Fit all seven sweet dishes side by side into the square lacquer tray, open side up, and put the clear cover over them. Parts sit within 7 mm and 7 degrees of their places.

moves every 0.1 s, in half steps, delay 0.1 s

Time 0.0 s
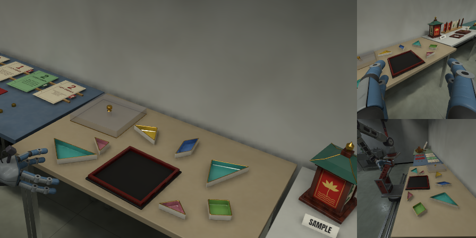C531 R412699485583528548547509412126t518426647i518574647m482574647r482426647e366588446

hold
B500504506
B500516520
B500531538
B501543554
B503550562
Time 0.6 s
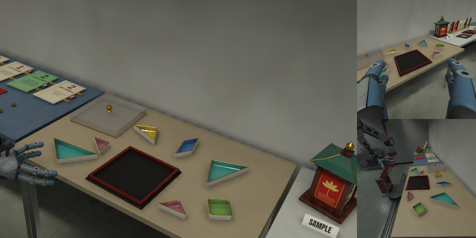C531 R403699501578528556556509417126t518426647i518574647m482574647r482426647e361588458

B505550562
B506543555
B506531541
B503516521
hold
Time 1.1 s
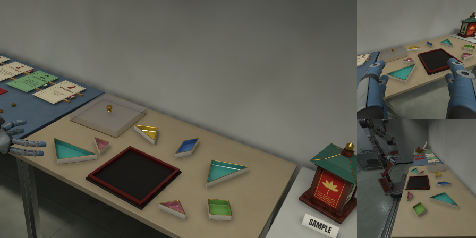C531 R384699531568528568569509428126t518426647i518574647m482574647r482426647e349588480

hold
hold
hold
hold
R507510517499490502500t500501500
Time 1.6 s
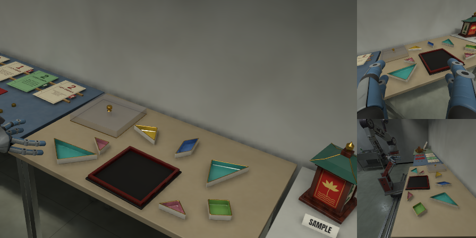C531 R385699530568528568568509428126t518426647i518574647m482574647r482426647e350588479

R515524538496478502500t500504500i500496500m500496500r500504500
R525538562489458502500t500507500i500493500m500493500r500507500
R531544574480438503500t500509500i500490500m500490500r500510500
R536548584466420503500t500510500i500490500m500490500r500510500
R536546587454410502500t500508500i500490500m500490500r500510500
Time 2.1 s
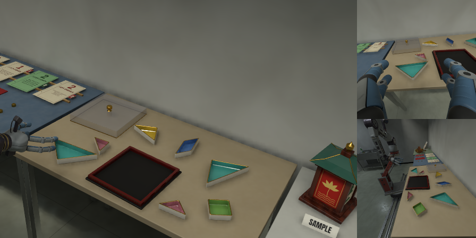C531 R390709546533540585593503463109t518437647i518563647m482563647r482437647e363590496

R539544591443408497500t500506500i500490500m500490500r500510500
R539544594439410493500t500505500i500489500m500489500r500511500
R536546594438416488500t500506500i500489500m500489500r500511500
R535546593438420481500t500507500i500489500m500489500r500511500
R531546595442426474500t500508500i500489500m500489500r500511500
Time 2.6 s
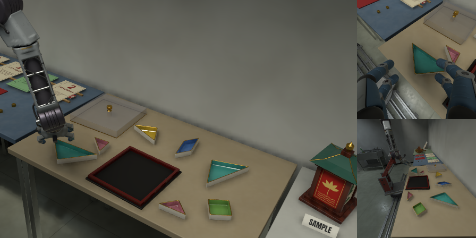C531 R398722569478581555592497540083t518448647i518546647m482546647r482454647e374585537

R528550596446432469500t500508500i500489500m500489500r500511500
R526554592453436467500t500508500i500489500m500489500r500511500
R525554586459442464500t500508500i500489500m500489500r500511500
R521550571470450466500t500508500i500489500m500489500r500511500
R512542552479460471500t500509500i500488500m500488500r500512500
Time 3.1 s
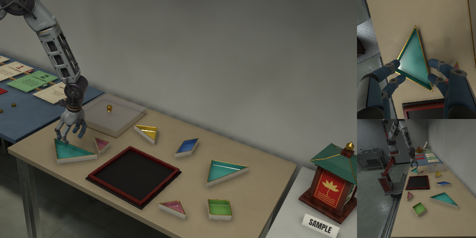C531 R405736590488599507556500583053t518461647i518530647m482530647r482470647e372590572

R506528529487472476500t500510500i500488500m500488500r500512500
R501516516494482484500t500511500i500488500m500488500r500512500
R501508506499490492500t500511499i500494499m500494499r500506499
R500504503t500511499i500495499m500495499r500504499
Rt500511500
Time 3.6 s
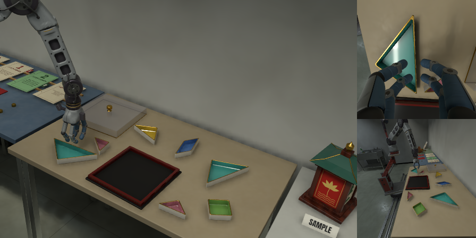C531 R407740595500600501543499590022t518478646i518516647m482516647r482484646e371592580

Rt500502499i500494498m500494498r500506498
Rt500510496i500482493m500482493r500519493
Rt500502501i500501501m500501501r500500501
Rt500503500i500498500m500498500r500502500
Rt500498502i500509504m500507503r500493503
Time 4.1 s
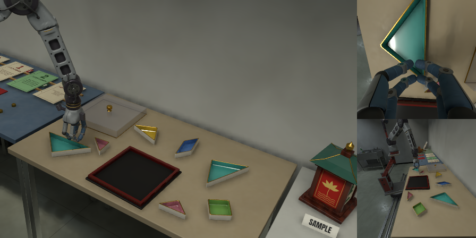C531 R407740595500600501543499590007t518486646i518509645m482509645r482491645e371591580

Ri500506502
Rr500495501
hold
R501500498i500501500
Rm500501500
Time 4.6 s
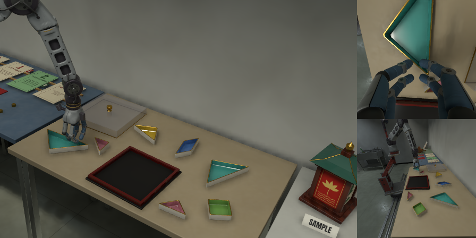C531 R407740595500600501543499590013t518485647i518514647m482514647r482486646e371591579

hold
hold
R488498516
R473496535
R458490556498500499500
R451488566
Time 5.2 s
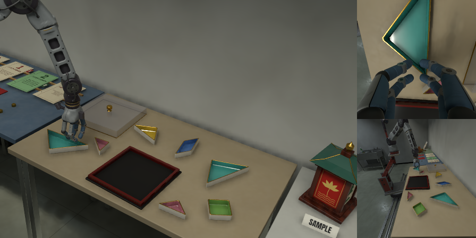C531 R403740599500600501543499590014t518485647i518514647m482514647r482486646e368590584

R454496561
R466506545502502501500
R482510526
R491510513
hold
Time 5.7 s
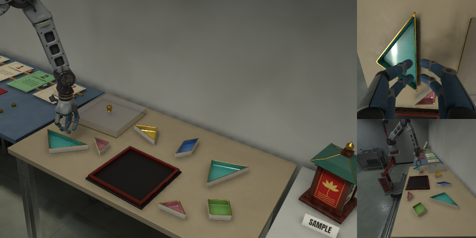C531 R394740611500600501544499590014t518485647i518514647m482514647r482486646e364590592

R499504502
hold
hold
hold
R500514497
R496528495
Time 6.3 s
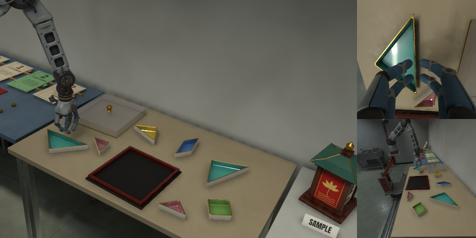C531 R394741611500600501544499590014t518485647i518514647m482514647r482486646e364591593

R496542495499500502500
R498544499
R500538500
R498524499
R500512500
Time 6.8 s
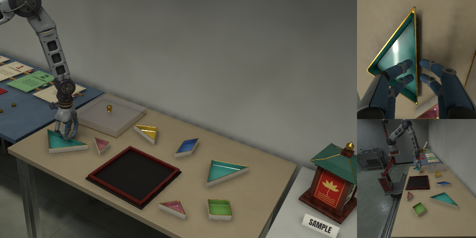C531 R394751611499600500544500590014t518485647i518514647m482514647r482486646e368599594

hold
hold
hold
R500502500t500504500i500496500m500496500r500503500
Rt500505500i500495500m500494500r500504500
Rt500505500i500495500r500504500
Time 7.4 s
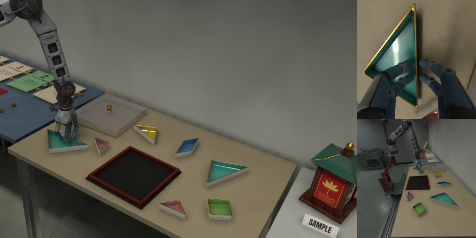C531 R394752611499600500544500590006t518489647i518511647m482511647r482488646e368600595

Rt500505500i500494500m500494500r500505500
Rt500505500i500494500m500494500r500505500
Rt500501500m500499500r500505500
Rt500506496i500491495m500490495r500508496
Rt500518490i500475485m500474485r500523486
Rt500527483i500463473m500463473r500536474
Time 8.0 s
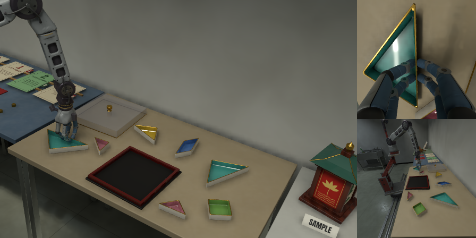C531 R394752611499600500544500590000t518492646i518507647m482507647r482492647e368600595

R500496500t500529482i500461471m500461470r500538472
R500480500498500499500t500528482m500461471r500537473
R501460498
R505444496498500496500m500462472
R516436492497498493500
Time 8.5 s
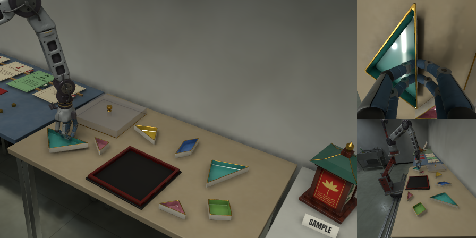C531 R394745610501600499544500590000t518493646i518506646m482506646r482493646e365594593

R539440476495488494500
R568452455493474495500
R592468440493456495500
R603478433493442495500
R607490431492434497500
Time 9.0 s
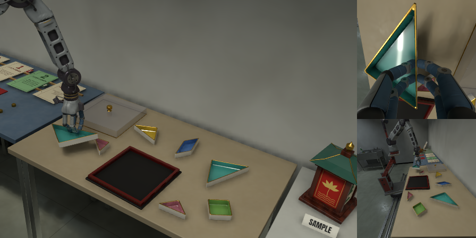C531 R409735600506600497522502598000t518493646i518506646m482506646r482493646e368588582

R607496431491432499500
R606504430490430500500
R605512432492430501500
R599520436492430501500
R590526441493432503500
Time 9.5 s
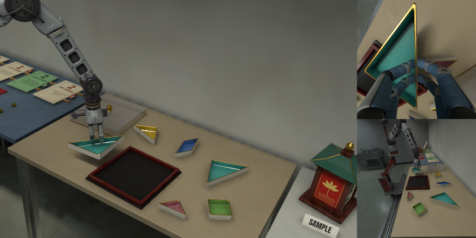C531 R439736581509599495456509589000t518493646i518506646m482506646r482493646e378599569

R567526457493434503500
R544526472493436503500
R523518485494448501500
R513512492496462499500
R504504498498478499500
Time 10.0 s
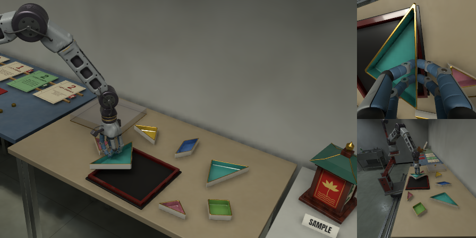C531 R450742573508599495420510559000t518493646i518506646m482506646r482493646e383609564

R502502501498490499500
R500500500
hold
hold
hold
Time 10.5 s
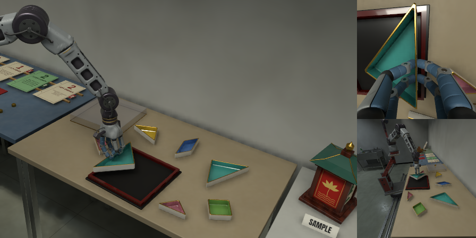C531 R450743573509599494416511553000t518493646i518506646m482506646r482493646e383610564

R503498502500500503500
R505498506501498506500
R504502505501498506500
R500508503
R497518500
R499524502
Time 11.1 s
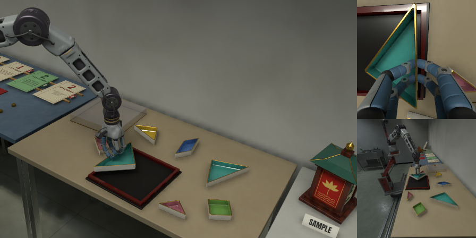C531 R451744574506600495415508553000t518493646i518506646m482506646r482493646e384613564

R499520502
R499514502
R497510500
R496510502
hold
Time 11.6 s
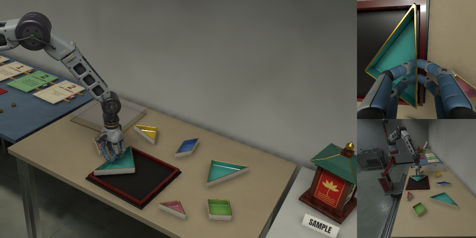C531 R450749575506600495415508553000t518493646i518506646m482506646r482493646e385616565

hold
hold
R500500500500500500500t500515493i500478488m500479489r500521489
Rt500499500i500499500m500499500r500501500
Ri500501500m500501500r500499500
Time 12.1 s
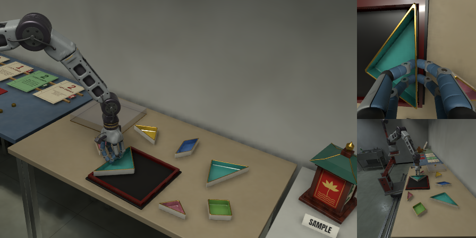C531 R450749575506600495415507553000t518493646i518506646m482506646r482492646e385616565

R500500500
Rt500501499i500501500m500501500r500501499
Rt500500499i500501500m500501500r500501499
Rt500496499i500505500m500506500r500497499
Rt500495499i500508500m500509500r500495499
Rt500496500i500509500m500510500r500495500
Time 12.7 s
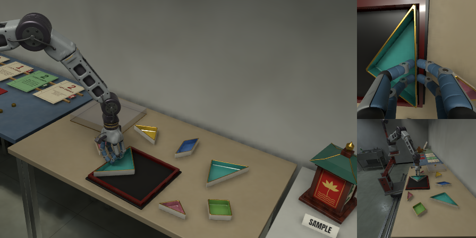C531 R450749575506600495415508553005t518488646i518509646m482509646r482488646e385616565

Rt500499501i500508501m500508501r500498501
R500494500t500500501m500506501
R500482500502500501500
R500462500502500504500i500500501m500500501
R501440498504500505500i500497500m500497500
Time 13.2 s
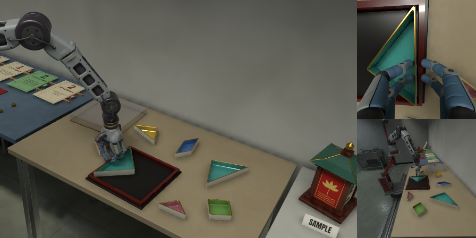C531 R450746575505600496415507553017t518486647i518518647m482519646r482485647e384613564

R501426498504500505500m500496500
R501424498505500506500
R500436500
R501450498504500505500i500499500
R500470500
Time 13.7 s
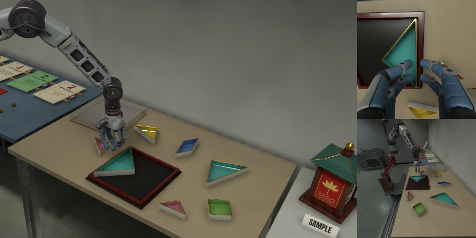C531 R450728575501600500415501553014t518486647i518515647m482515646r482485647e381602562

hold
R500498503
hold
hold
B500498500
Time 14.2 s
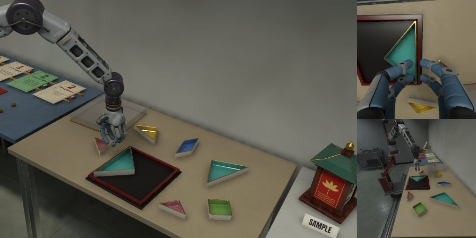C531 R450726575500600500415500553013t518486647i518515647m482515646r482485647e381601562

B500496501
B498492503
B496489505
B496484507
R500500500 B495480509
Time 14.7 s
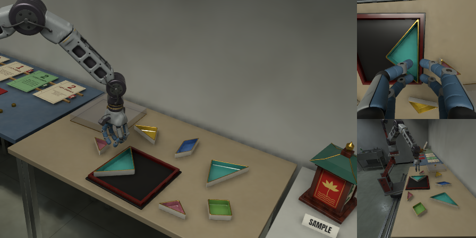C531 R454726575500600500414500551013t518486647i518515647m482515646r482485647e384601561

B493476511
B492472512
B491469514
B489465515
B488461517
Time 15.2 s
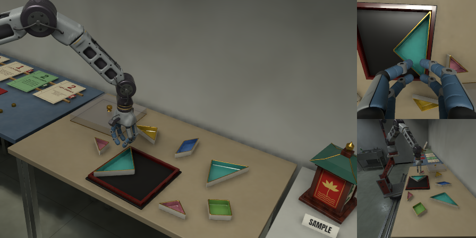C531 R463726575500600500412500548013t518486647i518515647m482515646r482485647e395601558

B486458519
B484455520
B482452521
B480448522
B479445524
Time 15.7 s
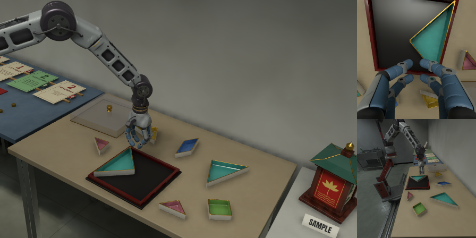C531 R481726575500600500408500540013t518486647i518515647m482515646r482485647e412601553

B477443525
B474442526
B472440527
B470437528
B467436529
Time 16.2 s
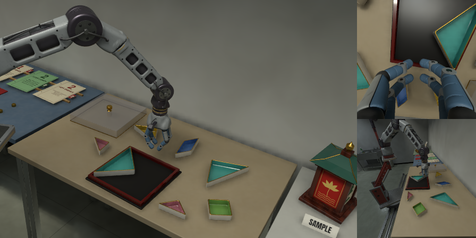C531 R499726574500600500405500532013t518486647i518515647m482515646r482485647e435601545

B465435530
B464434530
B461434530
B459434531
B457434531
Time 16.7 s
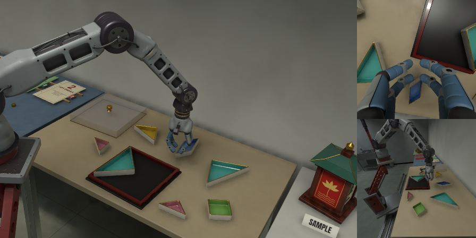C531 R521726570500600500402500522013t518486647i518515647m482515646r482485647e460601535

B455434532
B454435532
B452437532
B451439531
B450439531
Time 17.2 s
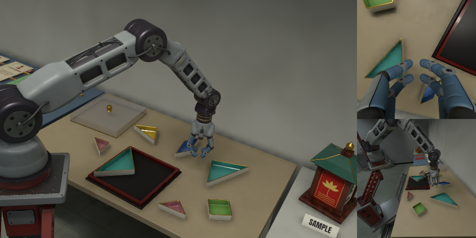C531 R544726565500600500400500509013t518486647i518515647m482515646r482485647e485601523

B449441530
B449443530
B449446530
B449449530
B449451528
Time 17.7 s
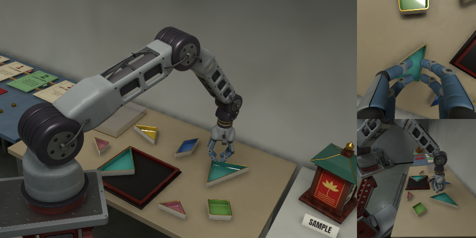C531 R560726559500600500400500499013t518486647i518515647m482515646r482485647e508601511

B450453527
B451456527
B452459526
B453462525
B455465523
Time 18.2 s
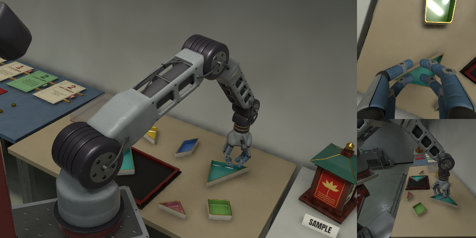C531 R575726553500600500401500490013t518486647i518515647m482515646r482485647e528601500

B458467522
B460470521
B462473519
B465476518
B468478516
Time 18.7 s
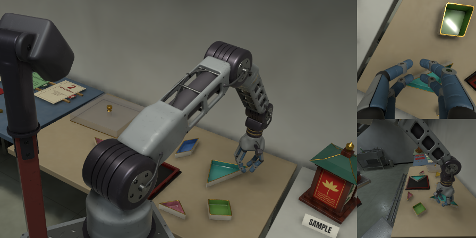C531 R586727546500600500402500482013t518486647i518515647m482515646r482485647e542601491

B470481515
B473483513
B477485512
B481488510
B484491508
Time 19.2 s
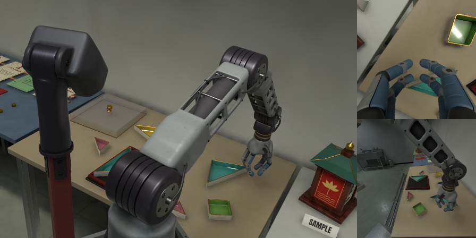C531 R591726543500600500402500478013t518486647i518515647m482515646r482485647e550601485

B488493506
B491495504
B494497503
hold
hold
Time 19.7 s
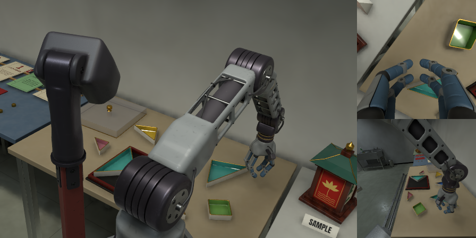C531 R592726542500600500403500477013t518486647i518515647m482515646r482485647e553601483

hold
hold
R488510514500510500500
R472522529500524500500
R453538550500546500500
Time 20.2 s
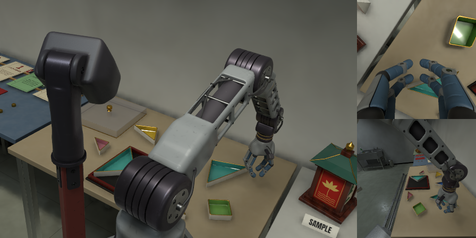C531 R588730545500600500401500488013t518486647i518515647m482515646r482485647e551604485

R442544564500566500500
R434552573500578500500
R435552571501582498500
R449546555501584498500
R465538536500582500500
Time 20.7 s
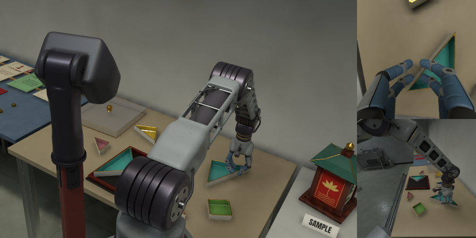C531 R574742562500600499417501555013t518486647i518515647m482515646r482485647e542619495

R483524520502574501500
R490514510503562500500
R498506503501540498500
R499504502500520500500
hold
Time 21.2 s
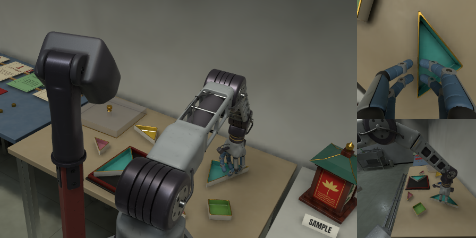C531 R572745564500600500444500583013t518486647i518515647m482515646r482485647e541624497

hold
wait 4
R499500502
hold
hold
hold
